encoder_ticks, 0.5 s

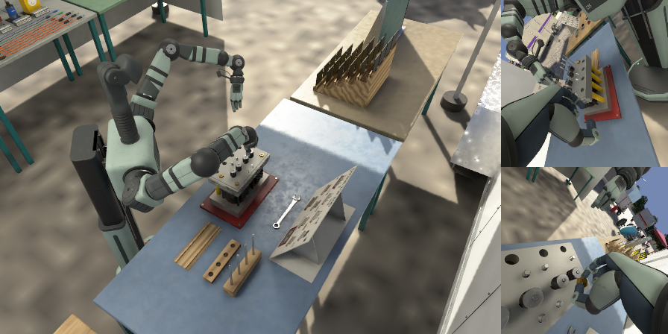R joints 131 17 53 98 22 -24 -61, 495 23 262, -1 -1 -100, 37 93 -1, 6, tips 15 25 90, 16 51 92, 6 38 53, -9 36 47. L joints 145 35 8 84 -4 -75 -108, 482 287 281, 0 0 -100, 21 98 0, 15, tips 14 -20 91, 14 -58 91, 5 -37 63, -8 -34 55. Torso joints 723. Base. Camera 285 -1114 1428, 12 66 -74, 98 -20 -1
3543,2245,2650,3162,2303,1778,1354,6,15,25,90,16,51,92,6,38,53,-9,36,47,3701,2445,2136,2998,1999,1192,816,15,14,-20,91,14,-58,91,5,-37,63,-8,-34,55,723,0,0,2048

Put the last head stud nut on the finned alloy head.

3465,2095,2686,3062,2307,1840,1417,0,16,35,86,17,42,87,6,38,53,-9,35,48,3702,2444,2137,2999,1999,1192,818,14,14,-20,90,14,-58,92,5,-37,63,-8,-34,55,722,0,0,2048
